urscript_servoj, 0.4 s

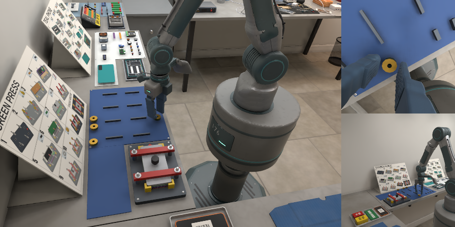R joints 19 20 133 -3 29 -131, 384 -125 35, -4 -1 -100, -91 -42 4, 32. Torso joints 106. Base. Camera 754 540 657, -41 -65 -64, -87 49 6
servoj([0.3232, 0.3433, 2.3181, -0.0482, 0.5134, -2.2880])
rq_move(165)
set_torso([0.106])
set_base([0.000, 0.000, 0.0000])

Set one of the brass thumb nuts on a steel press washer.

servoj([0.3232, 0.3691, 2.3263, -0.0524, 0.4793, -2.2835])
set_base([0.000, 0.000, 0.0002])
